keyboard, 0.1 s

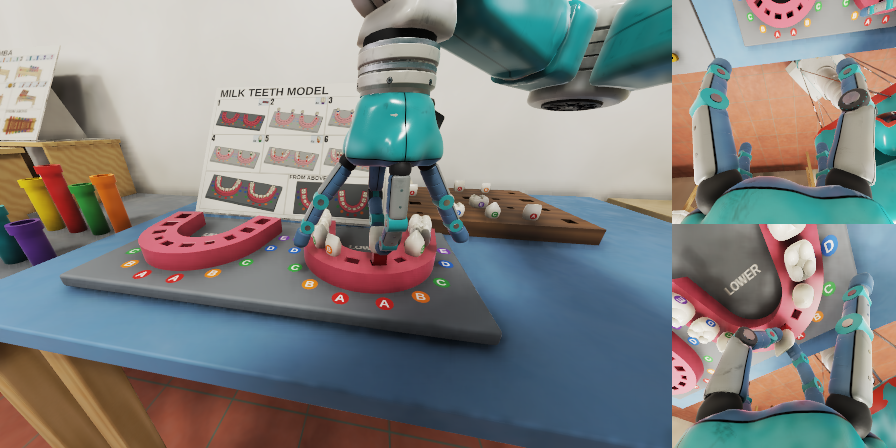R 45 102 204, -1 100 0, 5 0 -100, 9, tips 0 -11 122, 83 0 119, 0 11 122, -79 0 120. L -229 -115 139, 0 100 0, 88 0 48, 126, tips 0 73 123, 73 0 123, 0 -73 123, -73 0 123. Base. Head -29 23. Camera 976, 0 39 92, 100 0 0

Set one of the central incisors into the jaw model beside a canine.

R> d1 f4 x9
